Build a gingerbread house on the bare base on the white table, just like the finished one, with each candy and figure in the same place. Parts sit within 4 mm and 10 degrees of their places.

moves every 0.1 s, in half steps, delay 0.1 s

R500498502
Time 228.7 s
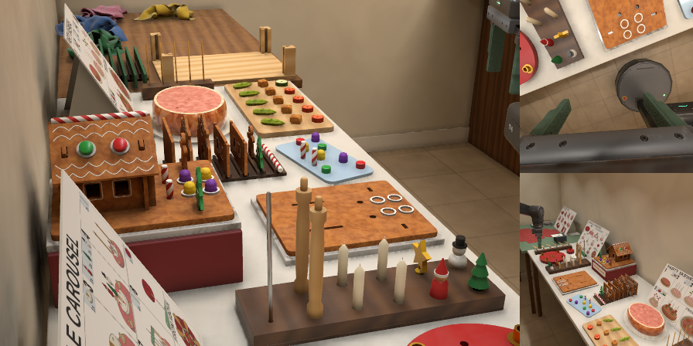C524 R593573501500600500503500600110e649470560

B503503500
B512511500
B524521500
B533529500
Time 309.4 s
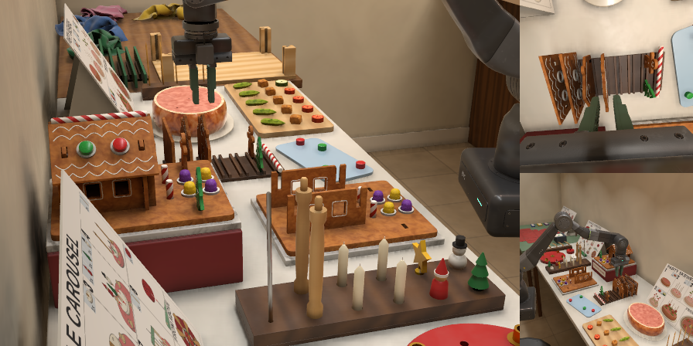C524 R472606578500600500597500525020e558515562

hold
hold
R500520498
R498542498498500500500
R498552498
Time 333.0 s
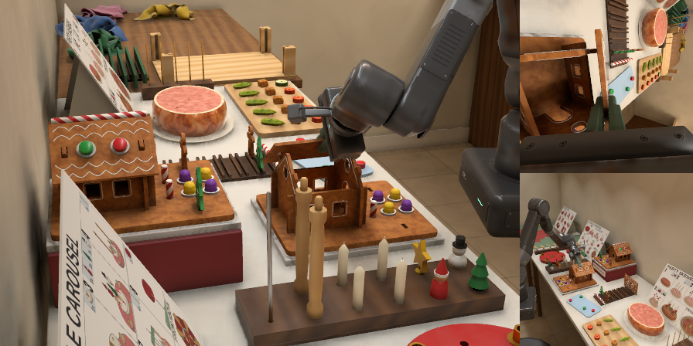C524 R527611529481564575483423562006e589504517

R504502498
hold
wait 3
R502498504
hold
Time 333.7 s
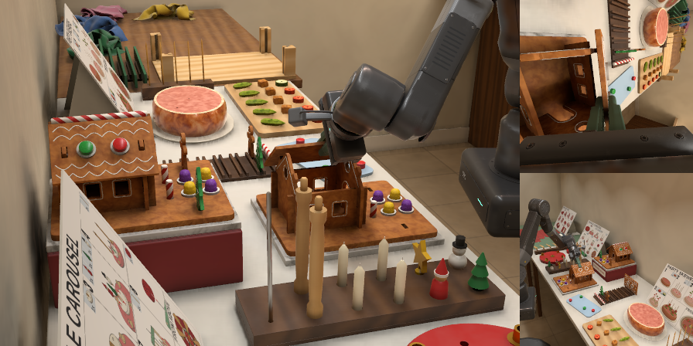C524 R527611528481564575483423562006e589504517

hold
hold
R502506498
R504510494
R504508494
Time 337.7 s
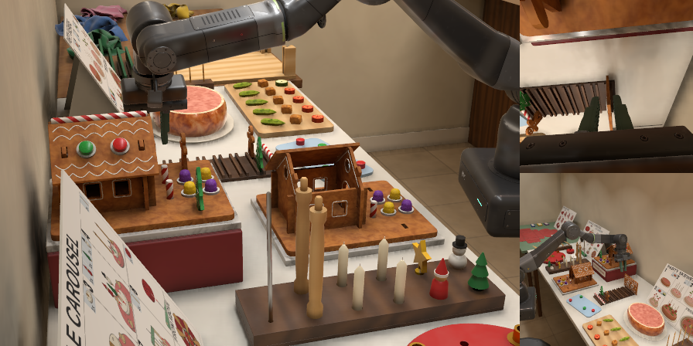C524 R451616549493596528403501475020e544537539

R493550516500498502500
R495562518
R497556518
R499548516
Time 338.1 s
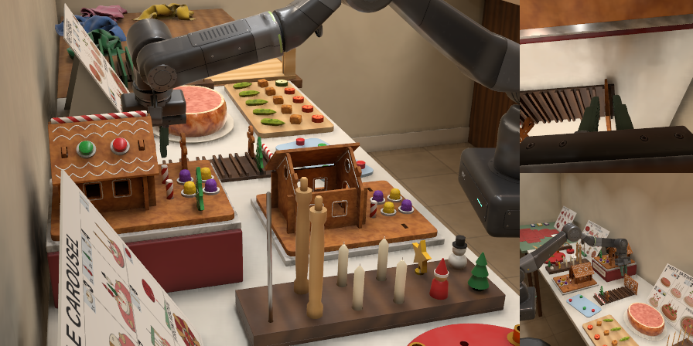C524 R450627551493596528403500474020e541542540

R499540514
R499522508
hold
hold
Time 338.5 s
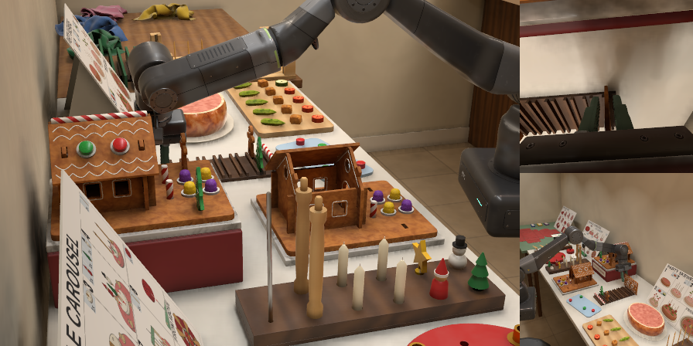C524 R449634554493596528403500474020e540544541

hold
hold
R502498500500500500487
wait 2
R502498502
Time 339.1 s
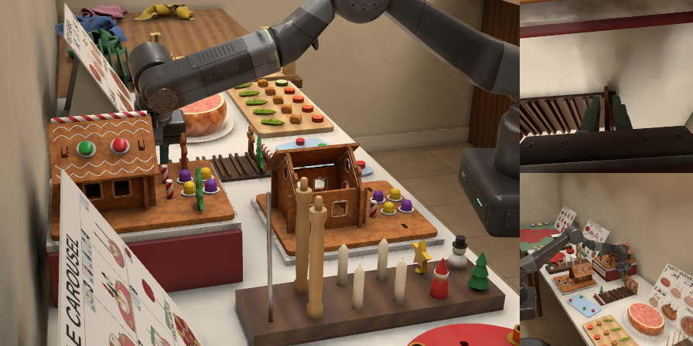C524 R449634554493596528403500474008e540544541

hold
hold
R502486502
R502470500
R504450498500502500500
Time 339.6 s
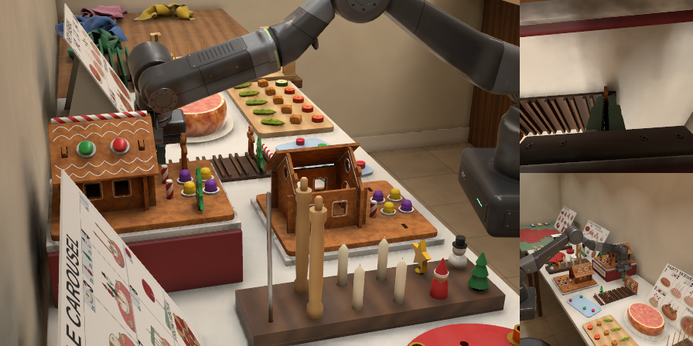C524 R449632554493596528403500475006e540543541

R504432496
R511410491498504500500
R517396483496510500500
R526390474494514498500
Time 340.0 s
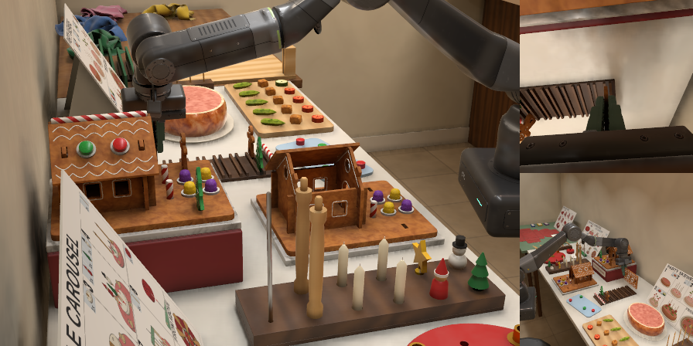C524 R450619552493596527403500476006e543538541

R537396464492518495500
R545406453488524495500
R554416442484530493500
R565426432483536489500
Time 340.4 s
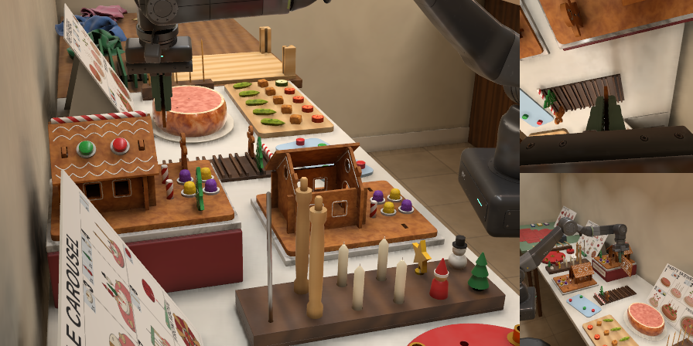C524 R457596544499598522400501491006e550528539

R571440425481538485500
R578454417477540480500
R582466413475544478500
R586478412476548474500
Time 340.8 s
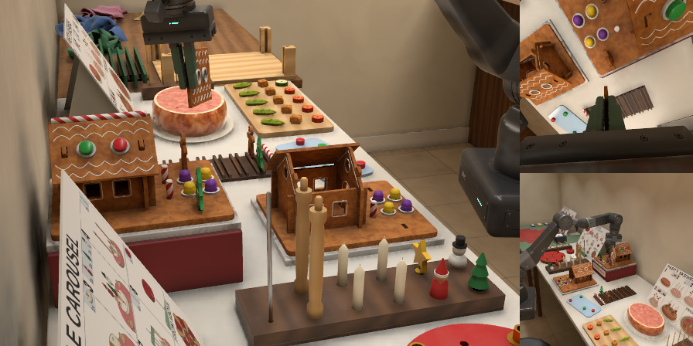C524 R474582525515599502404514522006e559519536

R590490412474548468500
R590506414472548464500
R588520416475550460500
R585534426477550456500
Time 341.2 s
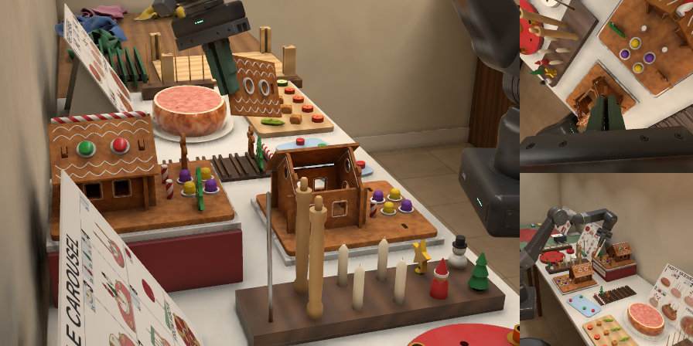C524 R493581505533591474424542550006e565512537

R580548437477550456500
R569568457481548457500
R556582478485544457500
R536594506488534467500
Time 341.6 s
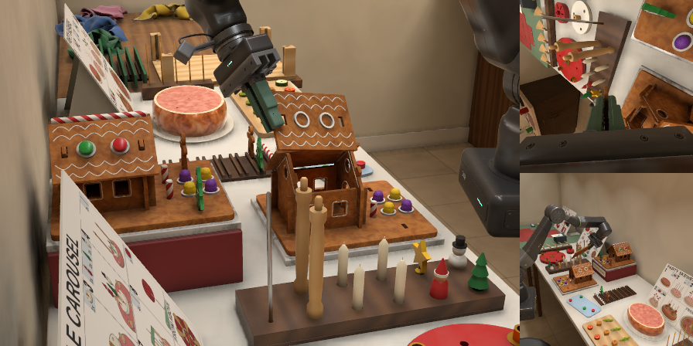C524 R508591492544574449458567561006e567510538

R518594529494522478500
R506574536497512486500
R498550532
R501524520500502500500
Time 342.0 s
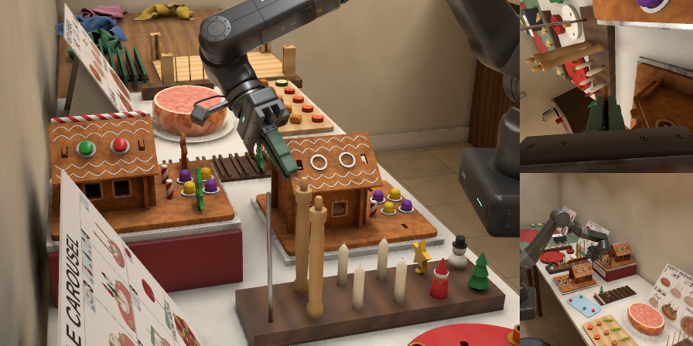C524 R512612497546562436484576562006e558517542

hold
hold
hold
hold
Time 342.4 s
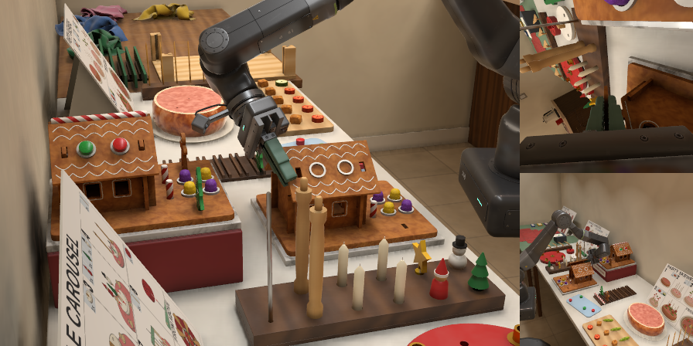C524 R512614499546562436484576563006e558517543

hold
R500502504500500498500
R499506508500500496500
R499506508
R500504506
